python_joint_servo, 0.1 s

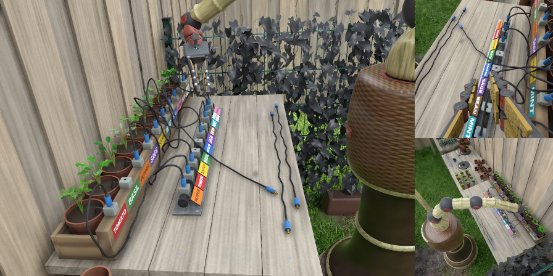R joints 22 46 38 36 32 89 41, 696 -108 197, -18 65 -74, 96 29 2, 22. Torso joints 312. Base. Camera 524 1026 579, 13 -88 -45, -99 -11 -7
arm.servo_j([0.384, 0.798, 0.668, 0.637, 0.567, 1.546, 0.724])
arm.gripper.move(0.022)
torso.move(0.312)
base.move(0.000, 0.000, 0.000)

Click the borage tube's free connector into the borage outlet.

arm.servo_j([0.261, 0.689, 0.714, 0.687, 0.326, 1.506, 0.531])
base.move(0.000, 0.000, 0.001)
